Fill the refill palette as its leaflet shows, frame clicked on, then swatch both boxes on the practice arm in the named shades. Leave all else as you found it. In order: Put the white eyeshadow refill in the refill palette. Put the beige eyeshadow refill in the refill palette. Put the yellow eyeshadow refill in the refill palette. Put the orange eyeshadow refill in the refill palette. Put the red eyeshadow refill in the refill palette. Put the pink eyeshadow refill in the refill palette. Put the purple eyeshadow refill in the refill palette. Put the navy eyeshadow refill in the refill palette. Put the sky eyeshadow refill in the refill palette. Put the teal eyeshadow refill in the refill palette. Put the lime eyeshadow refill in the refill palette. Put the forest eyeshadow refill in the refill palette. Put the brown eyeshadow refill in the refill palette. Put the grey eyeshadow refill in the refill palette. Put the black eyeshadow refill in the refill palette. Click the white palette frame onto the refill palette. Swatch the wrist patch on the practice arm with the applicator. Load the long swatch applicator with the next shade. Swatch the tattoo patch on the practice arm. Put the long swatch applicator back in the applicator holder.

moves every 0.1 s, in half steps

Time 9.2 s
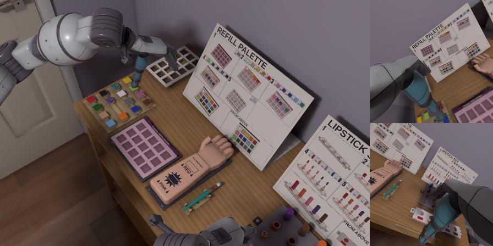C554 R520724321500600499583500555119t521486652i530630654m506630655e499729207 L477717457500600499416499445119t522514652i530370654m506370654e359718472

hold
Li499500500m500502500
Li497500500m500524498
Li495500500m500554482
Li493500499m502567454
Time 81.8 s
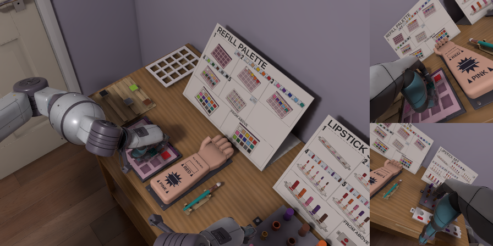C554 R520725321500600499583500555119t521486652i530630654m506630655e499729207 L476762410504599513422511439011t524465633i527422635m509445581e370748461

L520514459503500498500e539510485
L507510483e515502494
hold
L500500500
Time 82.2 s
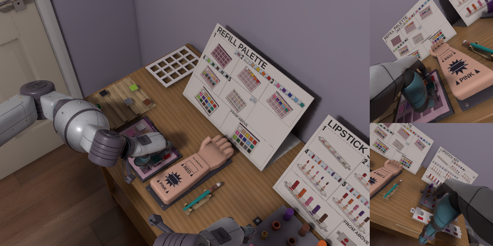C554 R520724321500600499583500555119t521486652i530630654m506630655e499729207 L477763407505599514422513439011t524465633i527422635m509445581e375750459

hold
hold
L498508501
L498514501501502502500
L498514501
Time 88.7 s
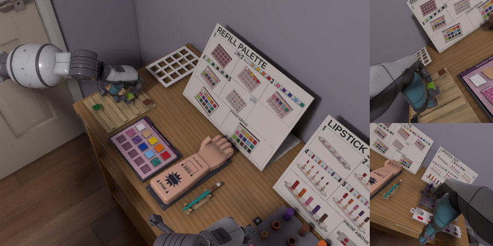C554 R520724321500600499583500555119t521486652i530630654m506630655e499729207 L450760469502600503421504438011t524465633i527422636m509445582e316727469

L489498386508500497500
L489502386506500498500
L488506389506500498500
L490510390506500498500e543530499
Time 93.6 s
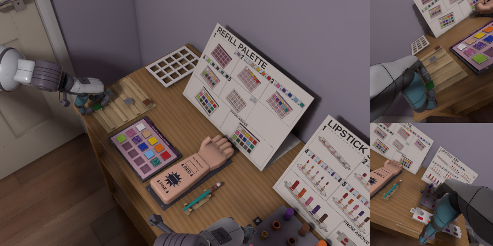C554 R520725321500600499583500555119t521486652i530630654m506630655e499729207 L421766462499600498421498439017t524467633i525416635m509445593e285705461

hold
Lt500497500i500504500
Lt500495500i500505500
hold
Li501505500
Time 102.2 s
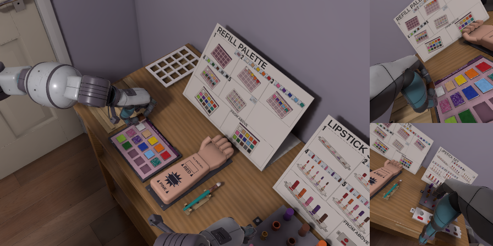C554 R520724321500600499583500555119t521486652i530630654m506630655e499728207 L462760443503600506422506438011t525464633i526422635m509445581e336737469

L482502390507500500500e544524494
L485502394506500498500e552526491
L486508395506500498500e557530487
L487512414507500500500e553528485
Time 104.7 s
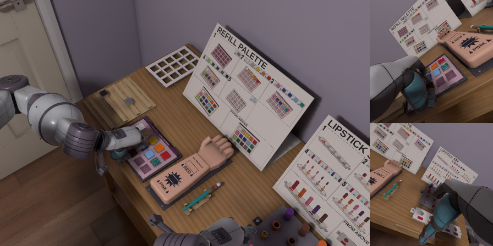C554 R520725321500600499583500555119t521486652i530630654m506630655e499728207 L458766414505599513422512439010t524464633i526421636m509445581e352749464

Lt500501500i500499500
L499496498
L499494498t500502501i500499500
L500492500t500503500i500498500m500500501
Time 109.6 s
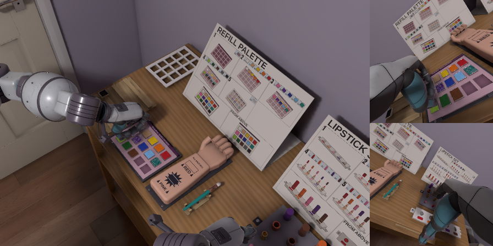C554 R520724321500600499583500555119t521486652i530630654m506630655e499728207 L458760429504600508422508439011t524464633i526421635m509445581e339740469

L524508398506500498500e598542480
L523508404506500498500e599536478
L519512419504500499500e583530476
L513516442504500499500e558524479
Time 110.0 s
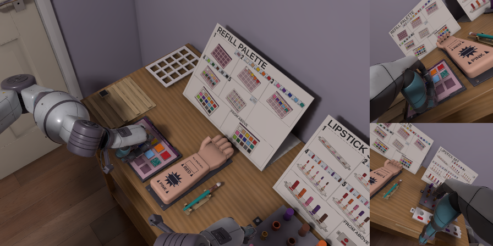C554 R520725321500600499583500555119t521486652i530630654m506630655e499729207 L463762410505599513422512439011t524464633i526421635m509445581e359747464

L509512467e532514487
L504508488
L500502500500500500500
hold
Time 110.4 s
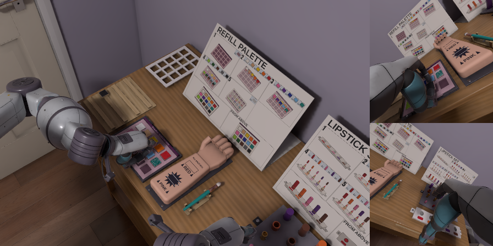C554 R520725321500600499583500555119t521486652i530630654m506630655e499729207 L464763408505599514422513439011t524464633i526421635m509445581e363749462

hold
L500506500
L500514500501500502500
L500514500
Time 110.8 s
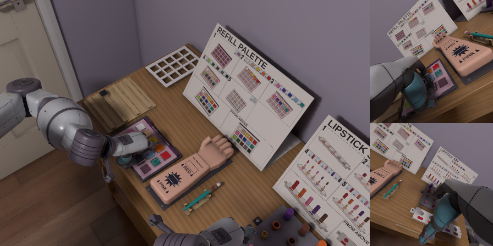C554 R520725321500600499583500555119t521486652i530630654m506630655e499729207 L463765408505599514422512439011t524464633i526421635m509445581e363750462

L500508500
L501504497
L498502494
L499500491
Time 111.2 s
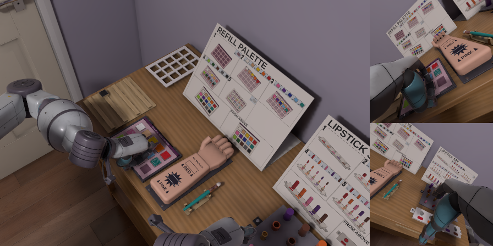C554 R520724321500600499583500555119t521486652i530630654m506630655e499729207 L463766407505599514422513439011t524464633i526421635m509445581e363751462

L499500491
hold
Lt501498500m500499500
hold
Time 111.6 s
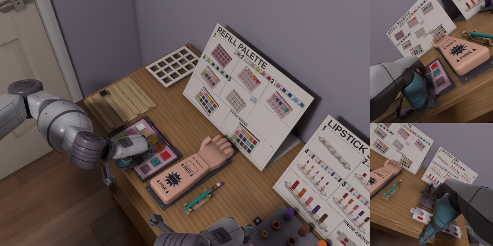C554 R520725321500600499583500555119t521486652i530630654m506630655e499729207 L463766407505599514422513439010t524463633i526421635m509445581e363751462

hold
Li500502499
L501498497t499500500i500501500m500501500
L501496497t499501500i500499500
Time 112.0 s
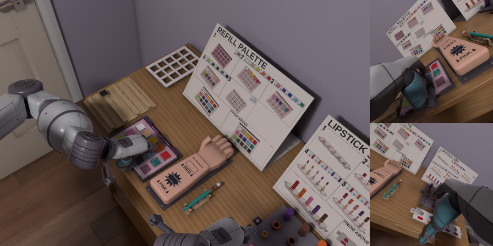C554 R520725321500600499583500555119t521486652i530630654m506630655e499729207 L463766406505599514422512439010t524463633i526420635m509445581e364751461

L499496498
L500494500t500502500i500498500
L498492504t500504500i499496500m500500503
L493486515m500500507
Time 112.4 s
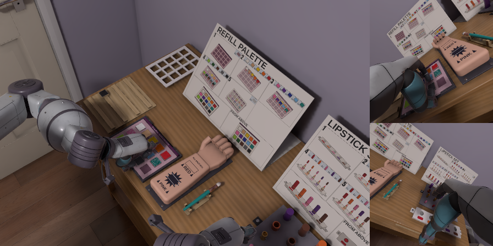C554 R520725321500600499583500555119t521486652i530630654m506630655e499729207 L463764407505599514422512439014t524466633i526417635m509446583e364751462

L484484530497500499500m500500508
L472484554496500501500i500499500m500500507e432470525
L461488573494500502500m500500505e404460530
L454490585494500502500
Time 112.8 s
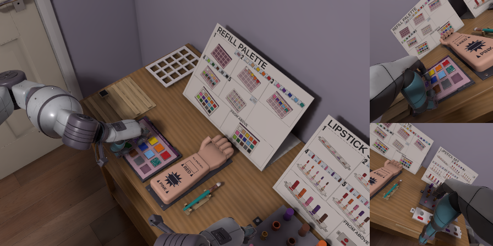C554 R520725321500600500583500555119t521486652i530630654m506630655e499729207 L457761419504599511422510439016t524468633i525416636m509446591e351745466

L452492589494500502500
L452494589m500500501
L452496589496500501500
L453498591494500502500e387438503
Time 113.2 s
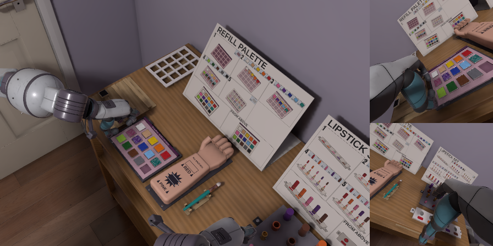C554 R520725321500600500583500555119t521486652i530630654m506630655e499729207 L446760438503600507422507438017t524468633i525416636m509446593e326735469

L452498592494500502500e391432498
L452498592494500502500e399436492
L452502589494500502500e410440487
L453502591494500502500e418438484
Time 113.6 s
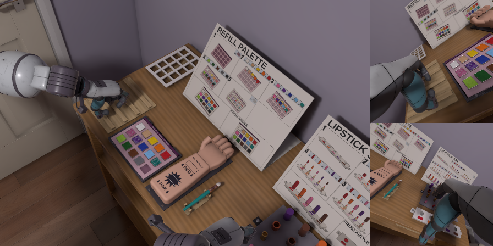C554 R520724321500600500583500555119t521486652i530630654m506630655e499729207 L436760458501600503421503438017t524468633i525416636m509446593e305722468

L452502589
L454504585496500501500
L459506577496500501500
L469510561496500501500
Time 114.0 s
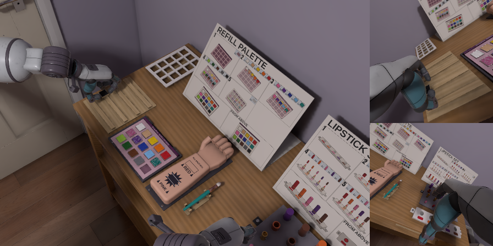C554 R520724321500600500583500555119t521486652i530630654m506630655e499728207 L427761475500600500421500439017t524468633i525416636m509446593e291710464

L480510541
L489508520498498501500
hold
hold
L500500500
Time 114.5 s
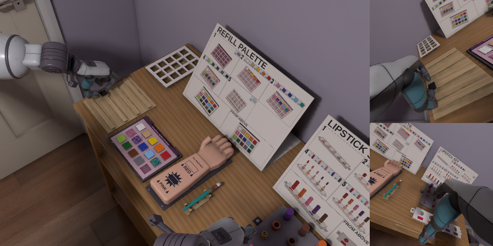C554 R520725321500600499583500555119t521486652i530630654m506630655e499728207 L425762479500600498422499438017t524468633i525416636m509446593e288707463

hold
L501510502
L501520502500502500500
L501520502
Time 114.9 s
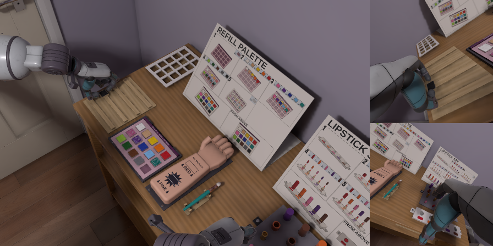C554 R520725321500600499583500555119t521486652i530630654m506630655e499728207 L425765479500600498421499439017t524468633i525416636m509446593e288708463

L501512502
hold
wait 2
Lt500497501i500504500
Lt500496501i500505500
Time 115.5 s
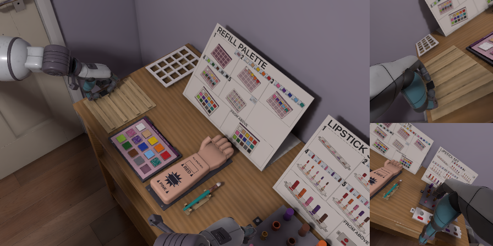C554 R520724321500600499583500555119t521486652i530630654m506630655e499728207 L425766479500600499421499439016t524467633i525416636m509446593e288708463

Lt500496500i500505500
Lt500497500i501505500
Li501505500
Lt500502499i500501499
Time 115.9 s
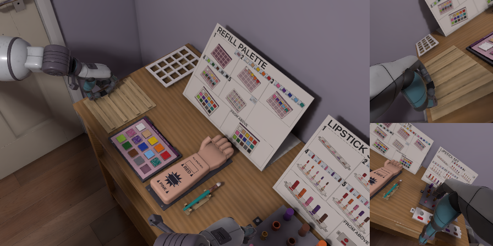C554 R520724321500600499583500555119t521486652i530630654m506630655e499728207 L425766479500600499421499439010t524464634i526421636m509446593e288708463

L500502500t500500498i500503498m500500498
Lt501498498m500501496
L500496500t501496499i501503499
L500488500m500500496
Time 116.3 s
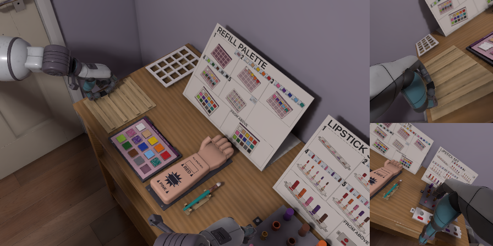C554 R520725321500600499583500555119t521486652i530630654m506630655e499728207 L425766479500600499421499439010t524465633i526422635m509446589e288708463

L505484489m500500496
L512482475502500499500m500500496
L526482453504500499500i500503499m500500496
L541484430504500499500
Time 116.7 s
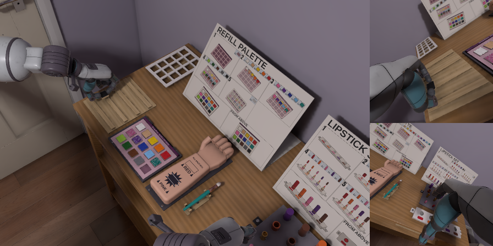C554 R520724321500600499583500555119t521486652i530630654m506630655e499728207 L428762474500600500421500439010t524465633i527422635m509446585e291710464

L552490413504500499500m500499497e564550522
L554492406506500498500e575556521
L555492404506500498500
L554498402503500498500
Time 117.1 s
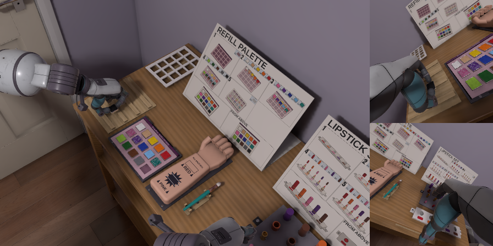C554 R520724321500600499583500555119t521486652i530630654m506630655e499728207 L439760455502600504421504438011t524465633i526422635m509445582e306723468

L554500402503500498500
L553498405506500498500e614562506
L555500404506500498500e622556500
L554500402506500498500e626554493
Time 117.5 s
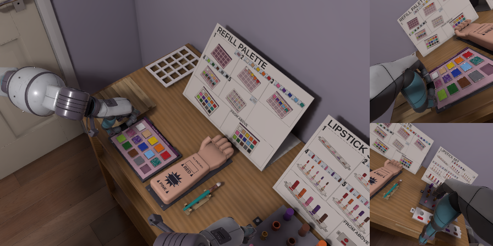C554 R520725321500600499583501555119t521486652i530630654m506630655e499729208 L450760434504600507421507439011t524465633i526422635m509445582e330736469

L554502402506500498500e631552485
L552504403504500499500e631546478
L554506406504500499500e629538471
L552510410504500499500
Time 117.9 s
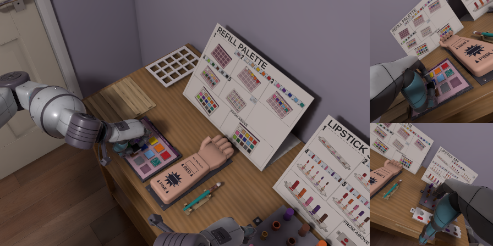C554 R520724321500600499583500555119t521486652i530630654m506630655e499729207 L462760413505599511422510439011t524465633i526422635m509445582e358746465

L544512423504500499500
L530514445504500499500
L517512469503500498500
L505506487
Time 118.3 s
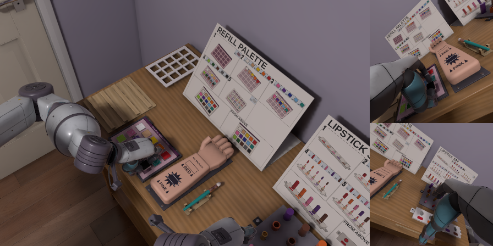C554 R520725321500600499583500555119t521486652i530630654m506630655e499729207 L469763401505599514422513439011t524465633i526422635m509445582e374752458

hold
hold
hold
L501508502
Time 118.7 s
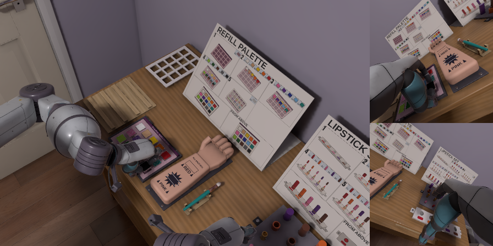C554 R520725321500600499583500555119t521486652i530630654m506630655e499729207 L469763400506599514422513439011t524465633i526422635m509445582e374752458

L502516503
L501516504
L498510501
L499504496e501496502
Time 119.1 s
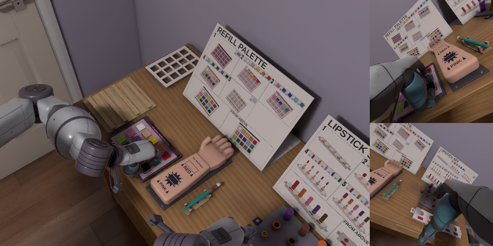C554 R520725321500600499583500555119t521486652i530630654m506630655e499729207 L469766401506599514422513439011t524465633i526422635m509445582e372753458

L500500493
L500500493
L500502493498500501500
L498502494
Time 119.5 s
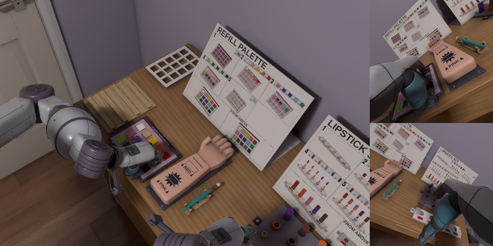C554 R520724321500600499583500555119t521486652i530630654m506630655e499729207 L469766399505599513422512439010t524464633i526421636m509445582e373753458

hold
L499500498t500498499i501505498m500499499
hold
Lt500499499i501504498
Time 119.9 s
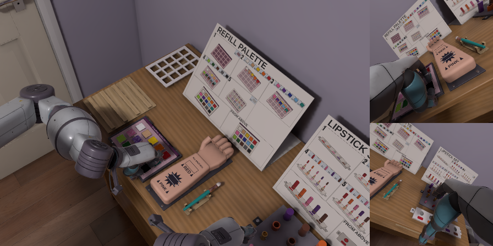C554 R520725321500600499583500555119t521486652i530630654m506630655e499729207 L469766399505599513422512439011t524464633i526421636m509444581e374753458

L499498498t500499500i500501500m500501500
L499496498t500501500i500499500m500501501
L499496498
L500496500t500502500i500499500
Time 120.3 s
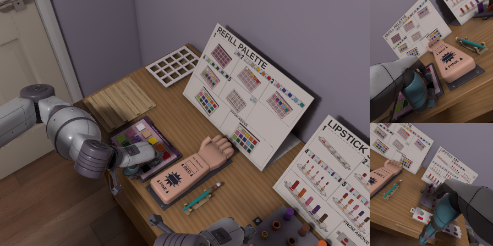C554 R520724321500600499583500555119t521486652i530630654m506630655e499729207 L469766399505599513422512439011t524464633i526420636m509445582e374753458

L500494500t500503500i499496499m500500503
L501490502t500504500i499495499m500500507
L498478508498500501500t500502500m500500508
L496468519497500502500m500500507
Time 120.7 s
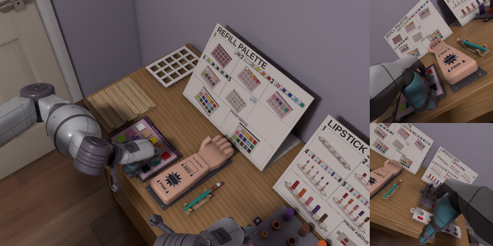C554 R520725321500600499583500555119t521486652i530630654m506630655e499729207 L469762400505599512422511439017t524468633i525416635m509446589e374752458

L491460543494500502500
L487454565492500503500m500500503e450462533
L481456581492500503500
L481460589492502503500
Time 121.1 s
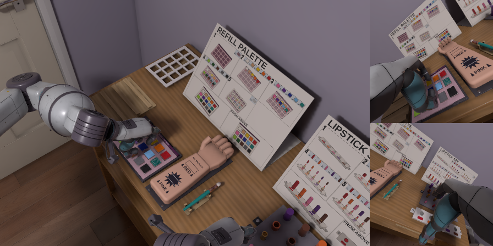C554 R520724321500600500583500555119t521486652i530630654m506630655e499729207 L466753414503600507421507439017t524467633i525415635m509446593e365745464

L481466591492500503500i500501500
L482468593492500503500
L481472589492500503500e429466520
L482474583492500503500
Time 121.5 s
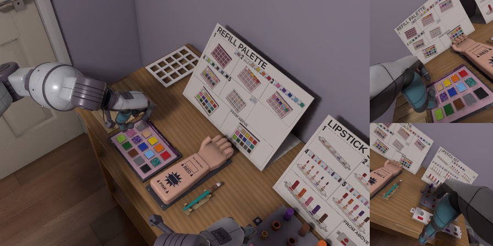C554 R520725321500600500583500555119t521486652i530630654m506630655e499729207 L462747434500600501421501439016t524467633i525416635m509446593e350738469

L486480564494500502500
L491488543496500501500
L496496522
hold
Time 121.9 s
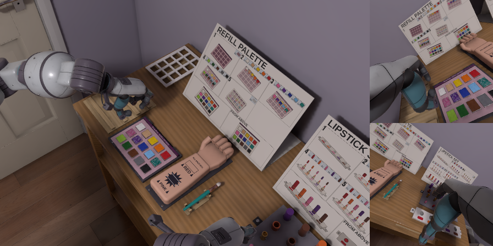C554 R520725321500600500583500555119t521486652i530630654m506630655e499729207 L460744442500600498421499439016t524467633i525416635m509446593e342735470

L500500500500500500500
hold
L502500503t500502500i500498500
L509504520t500506501i499494500
L517506542t500507501i499493500
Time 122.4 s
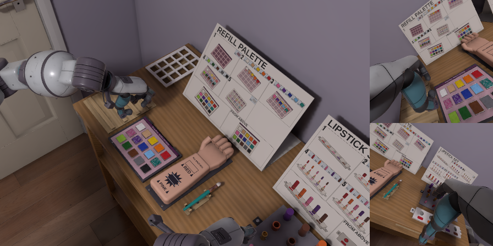C554 R520724321500600500583500555119t521486652i530630654m506630655e499729207 L461745444500600498421499439022t524471633i525412635m509446593e342735470

L528510568
L537514589500498500500
L542518600e506496501
L545518603
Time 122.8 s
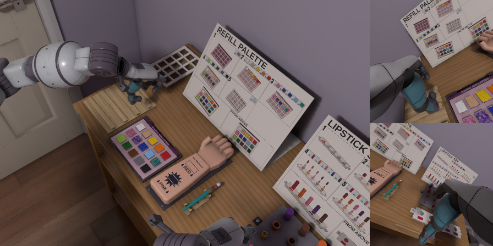C554 R520724321500600499583500555119t521486652i530630654m506630655e499729207 L469748463499600498421498438027t524474634i525409635m509446593e343735470

L543518604
L543520604
L543518604502498499500
L543518604
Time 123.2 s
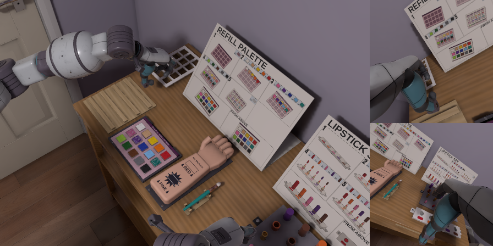C554 R520724321500600499583500555119t521486652i530630654m506630655e499729207 L478752486499600497422497438027t524474634i525409635m509446593e349735470

L545520603e538496498
L545524603e542494498
L544522601503498498500e545496495
L541524594e546498492
